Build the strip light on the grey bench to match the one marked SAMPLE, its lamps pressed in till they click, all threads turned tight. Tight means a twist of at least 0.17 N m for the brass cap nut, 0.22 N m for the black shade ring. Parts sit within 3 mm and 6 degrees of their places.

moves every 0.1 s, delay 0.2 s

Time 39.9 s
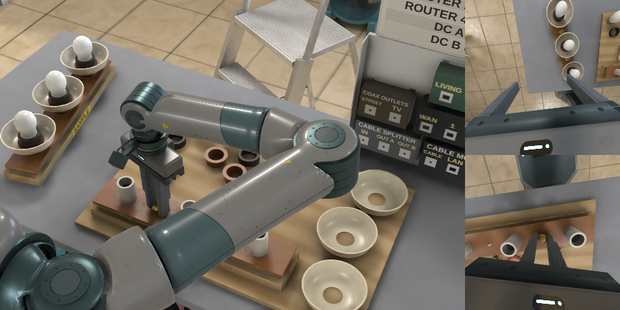C544 R458748467500600499435500576024e533675428 L350680547500600500591500458128e289616487

R500499499500533500500
hold
R500499498500505500500
hold
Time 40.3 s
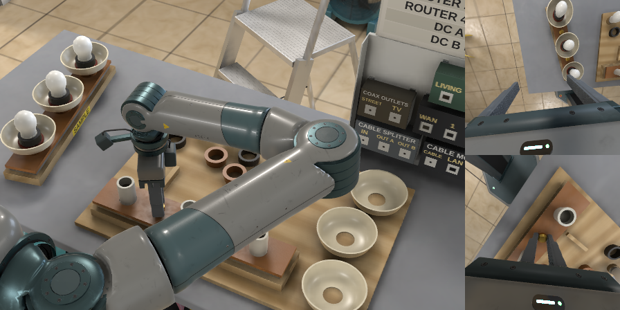C544 R458748467499600500496500600024e533674428 L350680547500600500591500458128e289616487

hold
hold
R500499499500477500510
R501499499500453500509e499500501
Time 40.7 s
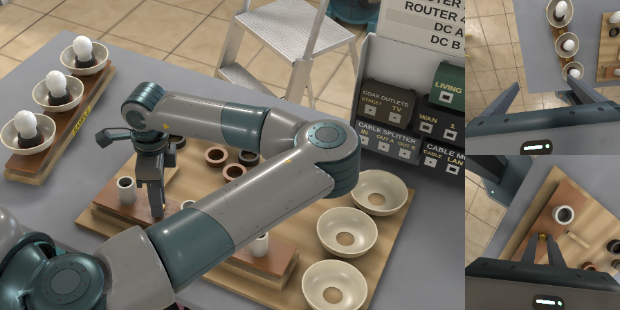C544 R458748467499600500501500600024e533674428 L350680548500600500591500458128e289616487

R501499499500435500500
R501500499500428500500
R500500499500426500500e500502501
R500500499501425500500
